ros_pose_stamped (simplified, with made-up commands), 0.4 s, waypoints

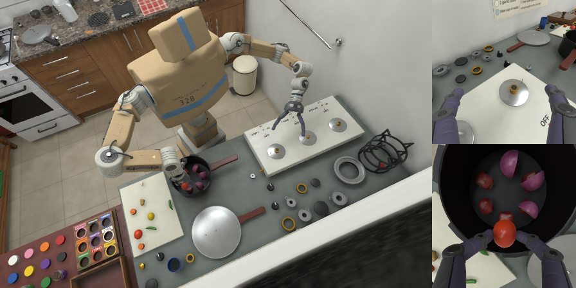R 341 -297 912, -1 -1 -100, 81 59 -1, 31, tips 0 -23 145, 0 25 146. L 473 272 985, 49 -69 -53, -82 -58 0, 126, tips 0 75 146, 0 -74 147. Base. Camera 757 -307 1970, -41 22 -88, 61 79 -8
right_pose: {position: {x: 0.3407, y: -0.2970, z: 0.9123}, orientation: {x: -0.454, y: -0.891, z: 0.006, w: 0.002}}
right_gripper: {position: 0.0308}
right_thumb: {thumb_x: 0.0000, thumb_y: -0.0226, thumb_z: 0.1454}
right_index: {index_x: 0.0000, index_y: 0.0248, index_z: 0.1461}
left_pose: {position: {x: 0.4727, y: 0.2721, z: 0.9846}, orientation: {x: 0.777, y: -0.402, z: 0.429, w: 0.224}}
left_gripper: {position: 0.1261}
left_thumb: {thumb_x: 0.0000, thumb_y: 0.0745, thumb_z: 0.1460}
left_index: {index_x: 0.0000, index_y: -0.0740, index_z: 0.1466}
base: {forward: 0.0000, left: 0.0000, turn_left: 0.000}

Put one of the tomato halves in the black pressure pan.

right_pose: {position: {x: 0.3448, y: -0.2933, z: 0.8561}, orientation: {x: -0.454, y: -0.891, z: 0.002, w: 0.000}}
right_gripper: {position: 0.0160}
right_thumb: {thumb_x: 0.0000, thumb_y: -0.0144, thumb_z: 0.1428}
right_index: {index_x: 0.0000, index_y: 0.0130, index_z: 0.1427}
left_pose: {position: {x: 0.4727, y: 0.2720, z: 0.9845}, orientation: {x: 0.777, y: -0.402, z: 0.430, w: 0.225}}
left_index: {index_x: 0.0000, index_y: -0.0741, index_z: 0.1465}
base: {forward: 0.0000, left: 0.0000, turn_left: 0.001}
